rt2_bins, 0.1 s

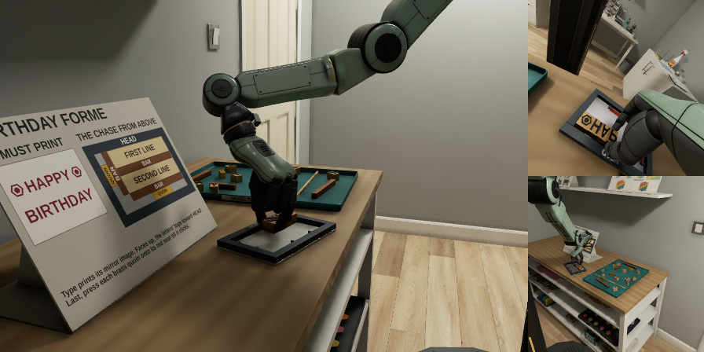R 398 424 36, 5 -1 -100, -99 11 -5, 13, tips 19 34 149, 20 78 150, 8 54 76, -13 51 67. Base. Camera -53 1205 349, 50 -83 -24, -86 -51 0

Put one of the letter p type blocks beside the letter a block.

0 128 128 128 128 128 128 255 128 124 129 128 132 129 128 128 128 128 128 128 128 128 128
